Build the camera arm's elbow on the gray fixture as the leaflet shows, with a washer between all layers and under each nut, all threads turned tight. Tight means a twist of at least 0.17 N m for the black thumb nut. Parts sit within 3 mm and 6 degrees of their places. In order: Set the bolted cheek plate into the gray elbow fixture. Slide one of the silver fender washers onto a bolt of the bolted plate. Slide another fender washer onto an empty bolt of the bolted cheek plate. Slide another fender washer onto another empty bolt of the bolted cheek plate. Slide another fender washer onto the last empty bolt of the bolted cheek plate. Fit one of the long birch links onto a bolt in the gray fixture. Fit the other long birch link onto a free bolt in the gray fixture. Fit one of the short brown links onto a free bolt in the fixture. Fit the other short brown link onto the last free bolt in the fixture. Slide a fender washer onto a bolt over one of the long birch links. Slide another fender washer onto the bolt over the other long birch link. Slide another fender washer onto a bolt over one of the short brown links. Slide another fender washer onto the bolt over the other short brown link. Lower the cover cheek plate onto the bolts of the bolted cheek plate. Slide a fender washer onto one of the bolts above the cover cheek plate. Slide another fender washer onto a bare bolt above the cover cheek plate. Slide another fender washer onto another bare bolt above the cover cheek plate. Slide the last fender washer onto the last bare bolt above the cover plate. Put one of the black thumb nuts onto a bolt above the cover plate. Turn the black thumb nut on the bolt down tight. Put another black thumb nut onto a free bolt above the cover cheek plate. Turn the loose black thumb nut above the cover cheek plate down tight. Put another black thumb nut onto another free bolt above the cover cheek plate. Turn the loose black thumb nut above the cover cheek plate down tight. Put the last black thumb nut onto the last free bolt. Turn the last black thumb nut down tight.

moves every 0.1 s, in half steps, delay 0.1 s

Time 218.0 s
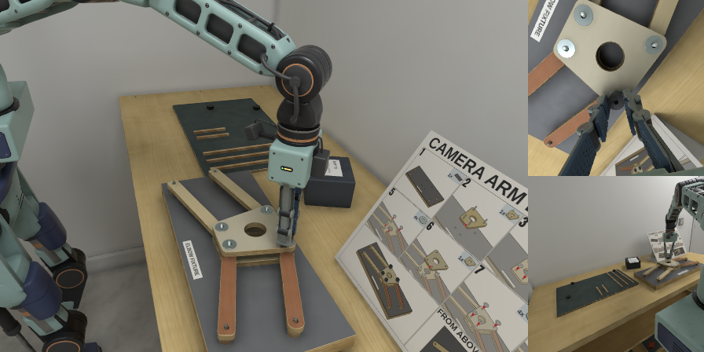C533 R516610378500600500543500590023e437515407

R500500500500612500500
R500500500498612500500
R500500500498612502500
R500500500500612502500
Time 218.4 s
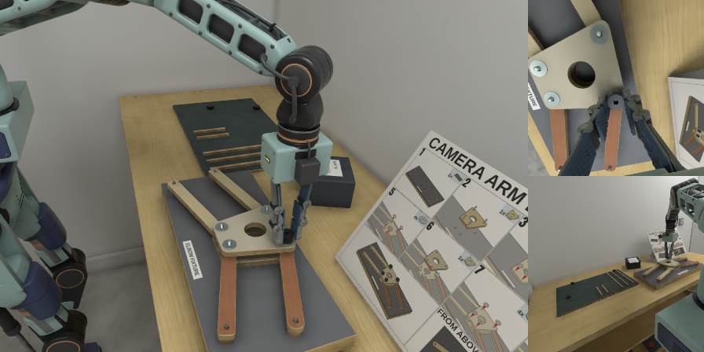C533 R516610378500600500596500529023e438516411

R500500500500612502500
R500500500498612502500
R500500500498612502500
R500500500498604502500
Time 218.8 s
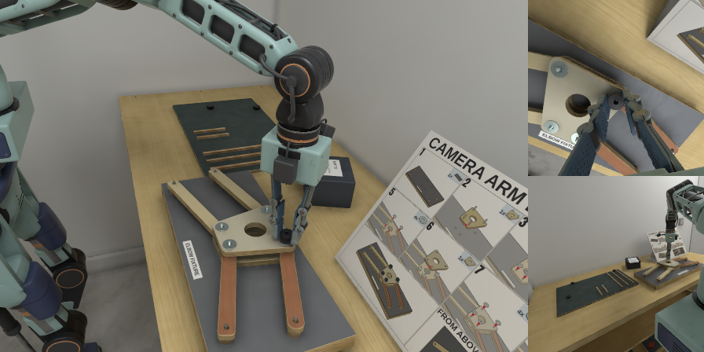C533 R516610378500600500586500448023e439517414

R500500500500566500500
hold
hold
R500500500500500502500
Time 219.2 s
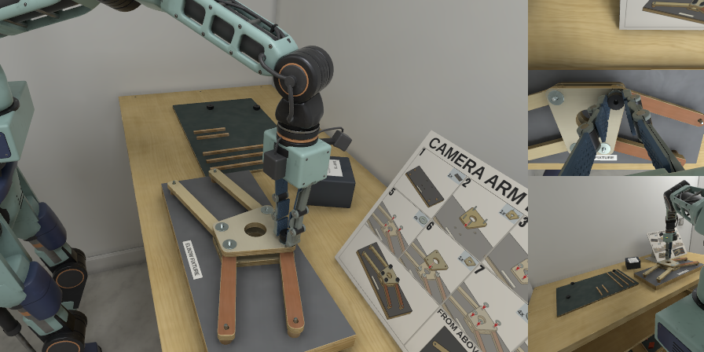C533 R516610378500600500559500419023e440517416

hold
R500500500500500500500
hold
hold
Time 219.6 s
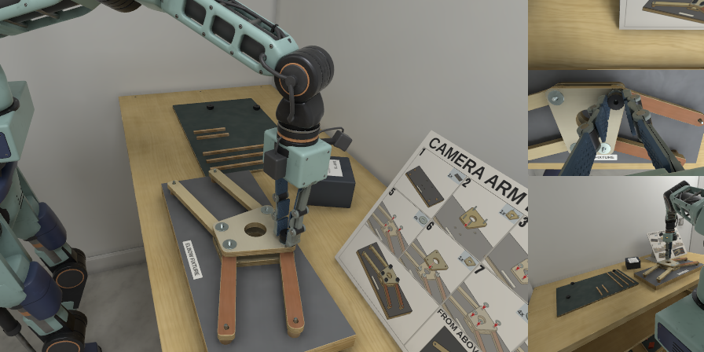C533 R516610378500600500559500419023e440518416

R500500500500454500510
R500500500500408500507
R500500500502390500500
R500500500502390500500
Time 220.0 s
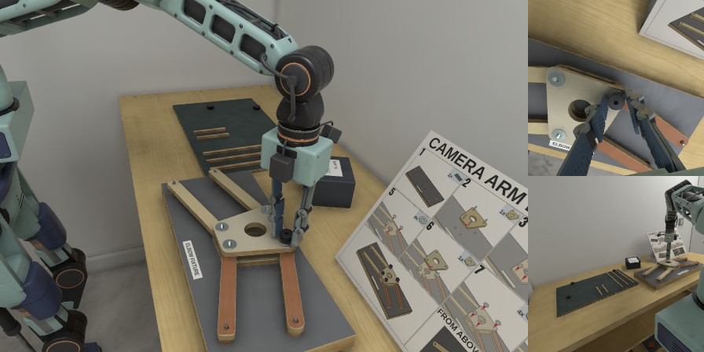C533 R516610378500600500588500452030e440517415

R500500500500388500500
R500500500500388498500
R500500500502388500500
R500500500502390500500
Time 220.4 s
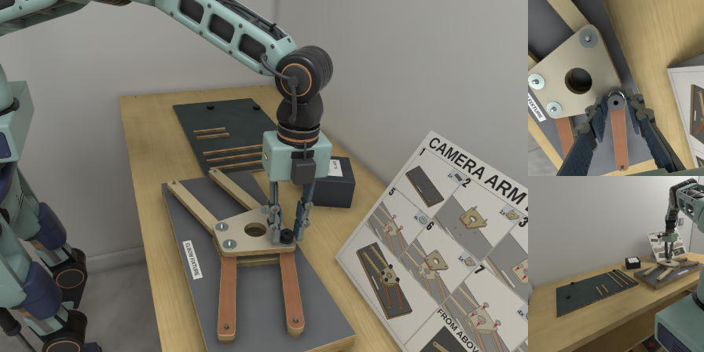C533 R516610378500600500594500533030e438516412

R500500500500390500500
R500498500500390498500
R498500500500388500500
R500502500500388500500
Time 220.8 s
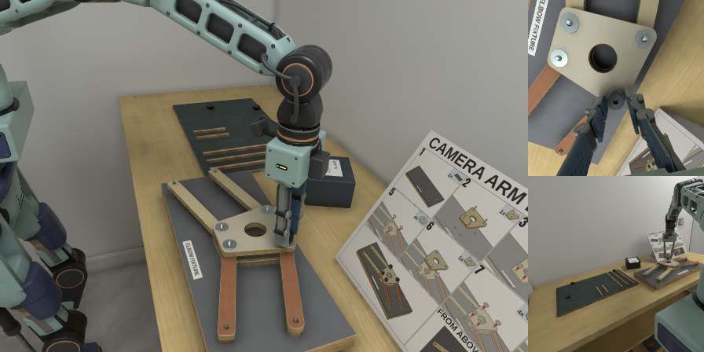C533 R516610378500600500540500592030e437515408

R500500500500388500500
R500500500500390500500
R500500498500390500500
R500500500502388500500
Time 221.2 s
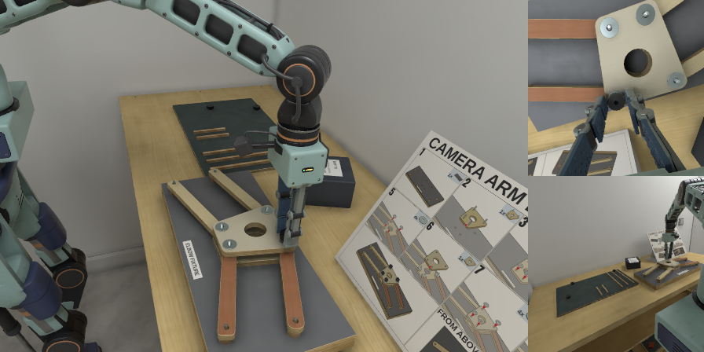C533 R515610378500600500458500591030e436515404

R500500500502388500500
R500500500500390500500
R500500500500388498500
R500500502500388498500
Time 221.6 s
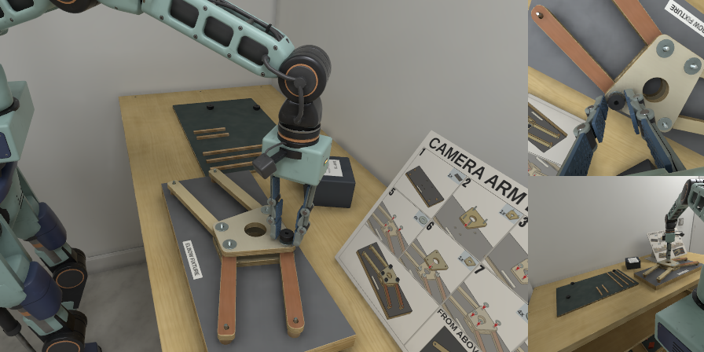C533 R516610378500600500405500530030e435516401

R500500500500390500500
R500500500500404500485
R500500498500480500500
R500500500500564500500
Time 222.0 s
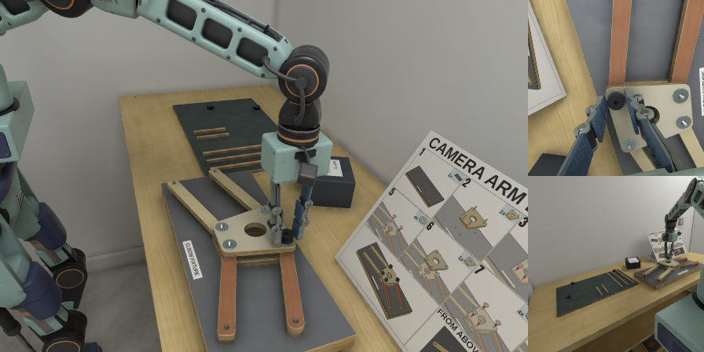C533 R515611378500600500408500461026e433516397

R500498502500606500500
R500498502500612500500
R500498500500612500500
R500498500500612500500
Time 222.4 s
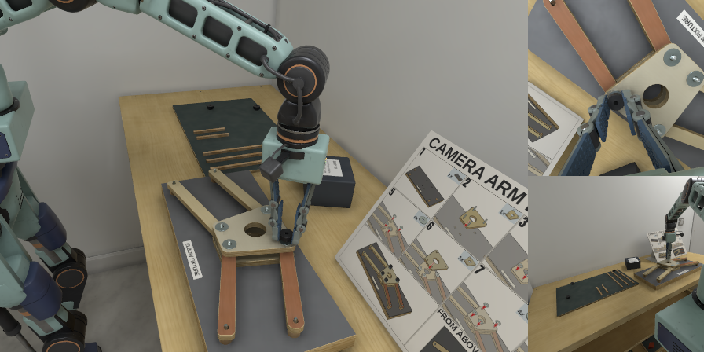C533 R515611378500600500406500534023e434515400

R500498500500612502500
R500500500500610502500
R500500500500612500500
R500500500500612500500
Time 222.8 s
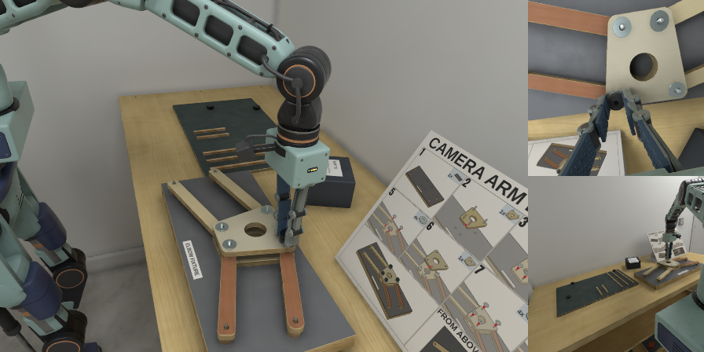C533 R515611378500600500463500593023e436515404

R500500500500610502500
R500500500500612502500
R500500500500612500500
R500500500498612500500
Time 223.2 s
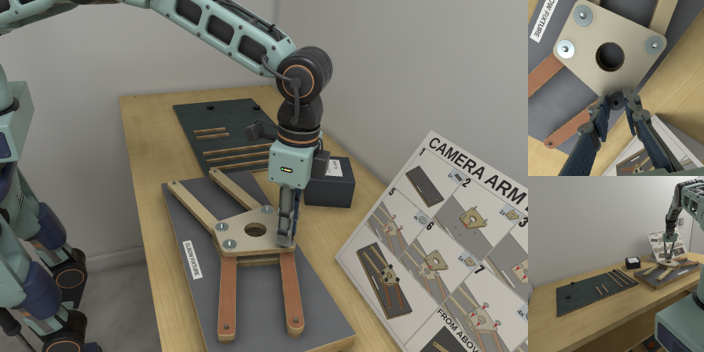C533 R516611378500600500544500590023e437515407

R500500500498610502500
R500500500500610502500
R500500500500612502500
R500500500498612502500
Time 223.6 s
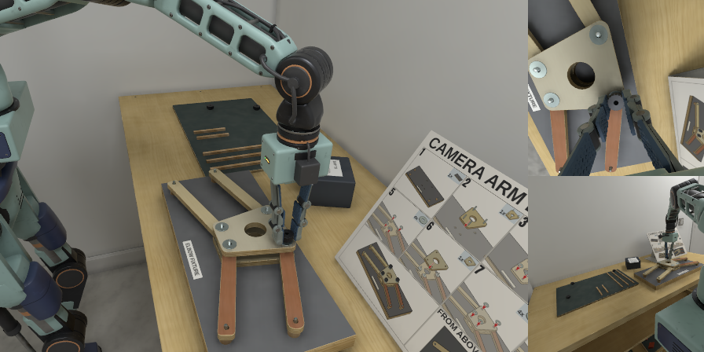C533 R516611378500600501596500527023e438516411

R500500500498610502500
R500500500500610502500
R500500500500612500500
R500500500500604500500
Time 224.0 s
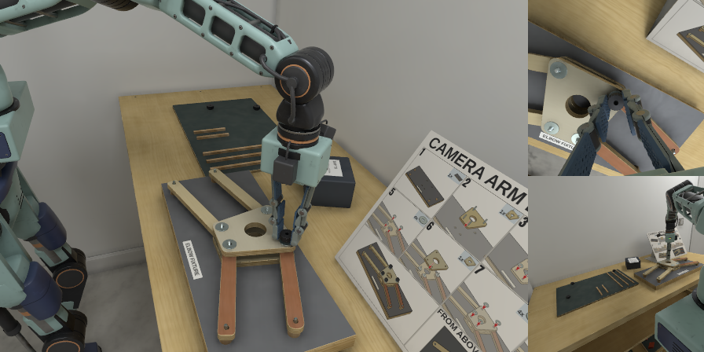C533 R516611378500600500585500447023e439517414

R500500500500566502500
hold
hold
R500500500500500500500
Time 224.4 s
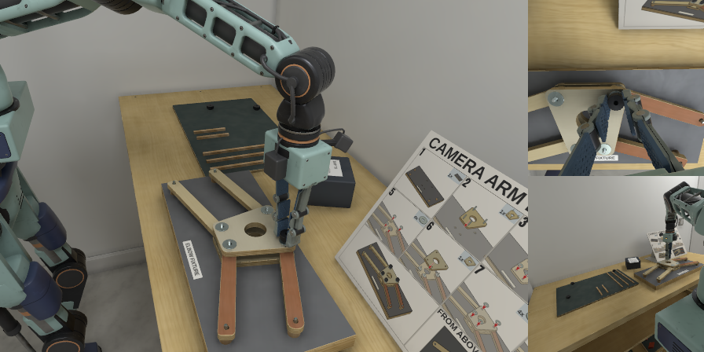C533 R516611378500600500558500419023e440518416

R500500500500492500510
R500500500500454500507
R500498500500412500500
R498498500500394498500
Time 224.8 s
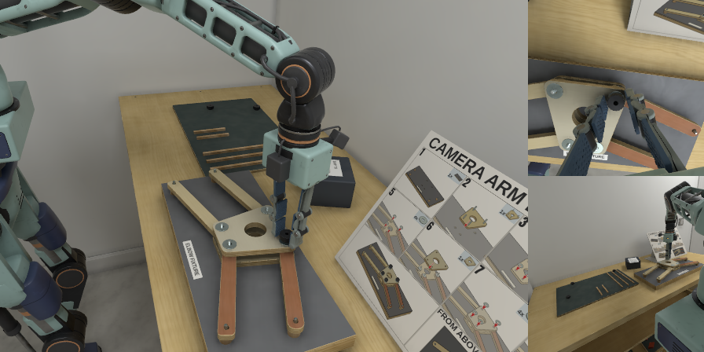C533 R516611378500600500575500434030e440518416

R498500500500388498500
R500500500500388500500
R502500500500388500500
R500500498502388500500
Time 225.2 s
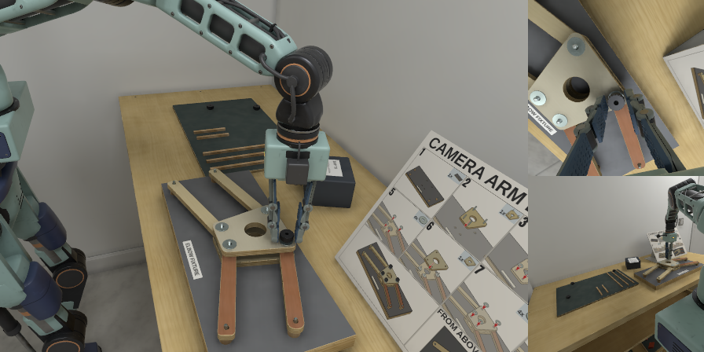C533 R516610378500600500599500512030e439516413

R500500500502388500500
R500500500500390500500
R500500502500390500500
R498500500500390500500
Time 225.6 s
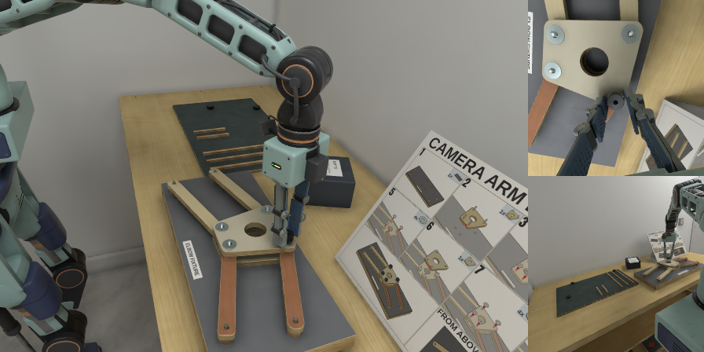C533 R516611378500600500558500581030e437516409

R500500500500388500500
R500500500500390500500
R500500500502388500500
R500500498502388500500
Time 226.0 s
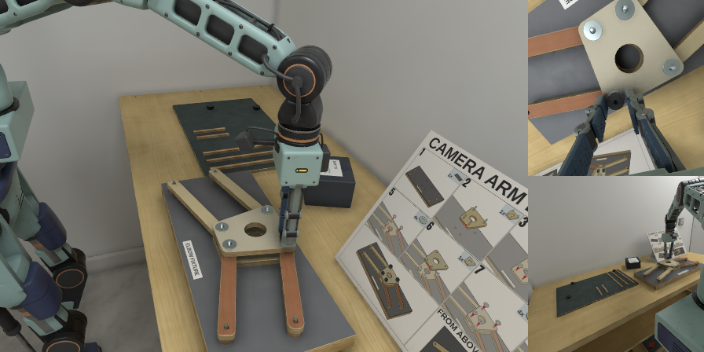C533 R516611378500600500479500598030e436515405

R500500500500388498500
R500500500500388498500
R500500500500388500500
R500500498500390500500
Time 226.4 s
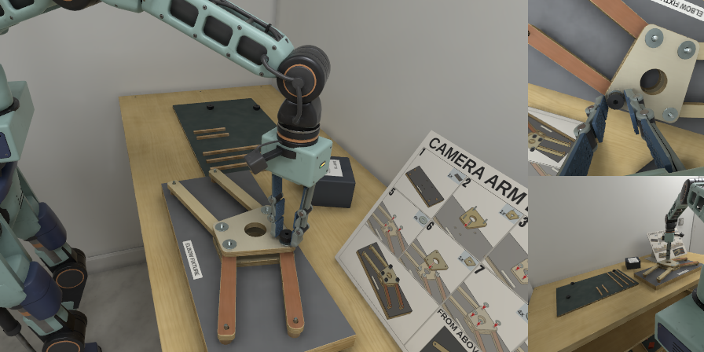C533 R516610378500600500413500549030e435515401

R500500502500390500500
R498500502500390500500
R500500500500404500486
R500500500500482500500
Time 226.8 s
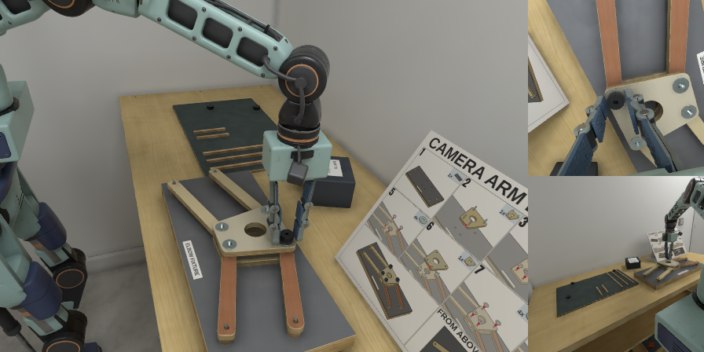C533 R515611378500600500405500470030e434516398

R500500500500564500500
R500500500500604500500
R500500500500612500500
R500500500500612500500
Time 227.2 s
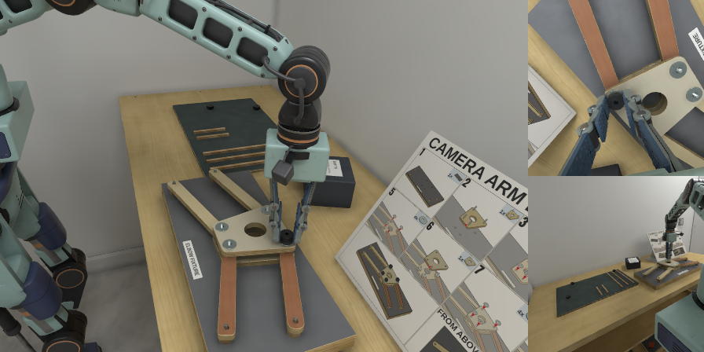C533 R516611378500600500401500514024e434516399

R500500500500612500500
R500500500500610500500
R500500500500612502500
R502500500500612502500
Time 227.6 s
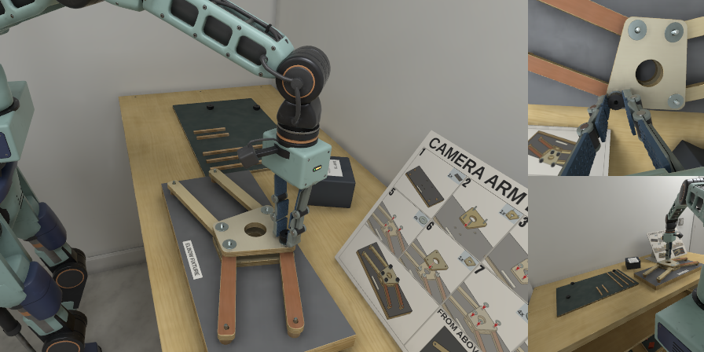C533 R515611378500600500444500583024e435515403

R502500500500612502500
R502500500500610500500
R500500500500612500500
R500500500500612500500
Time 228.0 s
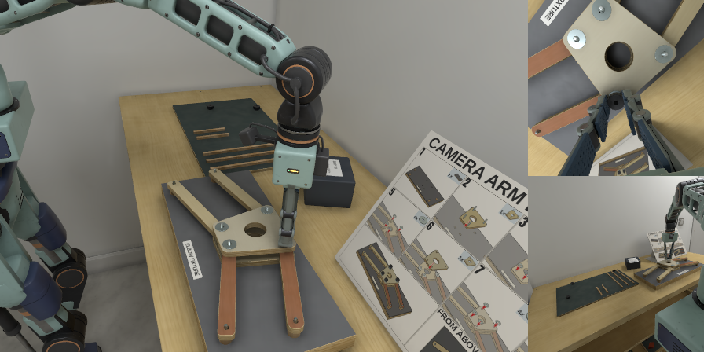C533 R516611378500600500524500597024e437515406

R500500500500612502500
R502500500500612502500
R502502500498610502500
R500502500498612502500
